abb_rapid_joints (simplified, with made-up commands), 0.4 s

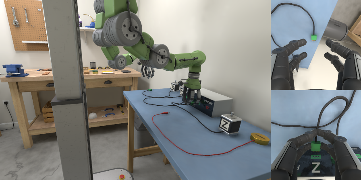R joints -18 2 47 44 142 114 70, 519 -54 53, 0 0 -100, 0 100 0, 0, tips 18 -2 146, 18 7 147, -18 16 145, -18 -17 145. L joints 29 -10 31 98 125 141 23, 424 387 136, 14 8 -99, -29 96 3, 43, tips 18 30 146, 18 -30 146, -18 -30 147, -18 30 147. Torso joints 841. Base. Camera -14 -683 350, 28 92 -29, 96 -29 2
T_ROB_R: MoveAbsJ [-18.1,1.7,46.8,44.5,142.4,114.0,70.3], v10, fine, tool0;
T_ROB_R: g_MoveTo 0.0;
T_ROB_R: Set_thumb [18.2,-1.7,146.2];
T_ROB_R: Set_index [18.4,7.2,147.0];
T_ROB_R: Set_middle [-18.4,15.8,145.0];
T_ROB_R: Set_ring [-18.4,-16.5,145.4];
T_ROB_L: MoveAbsJ [28.9,-9.9,31.0,97.9,125.0,141.3,23.1], v10, fine, tool0;
T_ROB_L: g_MoveTo 43.5;
T_ROB_L: Set_thumb [18.5,29.9,146.3];
T_ROB_L: Set_index [18.4,-29.6,146.3];
T_ROB_L: Set_middle [-18.4,-29.8,146.8];
T_ROB_L: Set_ring [-18.4,30.1,146.7];
Set_torso [841.2];
Set_base [0.0,0.0,0.0];

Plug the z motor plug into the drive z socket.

T_ROB_R: MoveAbsJ [-18.0,3.2,46.1,43.2,142.2,114.1,69.9], v20, fine, tool0;
T_ROB_R: Set_thumb [18.1,41.8,105.3];
T_ROB_R: Set_index [18.4,-48.7,84.1];
T_ROB_R: Set_middle [-18.4,-39.2,94.0];
T_ROB_R: Set_ring [-18.4,39.2,93.0];
T_ROB_L: g_MoveTo 43.7;
T_ROB_L: Set_thumb [18.4,29.9,146.3];
T_ROB_L: Set_index [18.4,-29.4,146.2];
T_ROB_L: Set_middle [-18.4,-29.7,146.9];
T_ROB_L: Set_ring [-18.4,30.6,146.5];
Set_base [0.1,0.0,0.0];
